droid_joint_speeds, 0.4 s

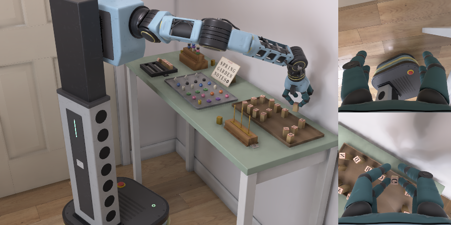R joints 38 100 -65 71 131 -49 36, 401 -659 908, 46 8 -88, 18 -98 0, 13, tips 19 -15 131, 19 15 131, -19 16 132, -19 -16 132. L joints 15 48 -102 63 -155 14 45, 145 377 465, 0 0 -100, 87 -49 0, 112, tips 19 66 131, 19 -66 131, -19 -66 131, -19 66 131. Torso joints 695. Base. Camera -977 -1303 1626, 64 61 -47, 69 -73 -1

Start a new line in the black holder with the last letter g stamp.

[0.04, 0.09, 0.07, 0.11, -0.02, -0.13, -0.07, 0.88, 0.000, 0.000, 0.000, 0.000, 0.000, 0.000, 0.000, 0.000, 0.000, 0.000, 0.006, -0.001, 0.00, 0.00, 0.00, 0.00, 0.00, 0.00, 0.00, 0.00, 0.000, 0.000, 0.000, 0.000, 0.000, 0.000, 0.000, 0.000, 0.000, 0.000, 0.000, 0.000, 0.000, 0.000, 0.000, 0.000]
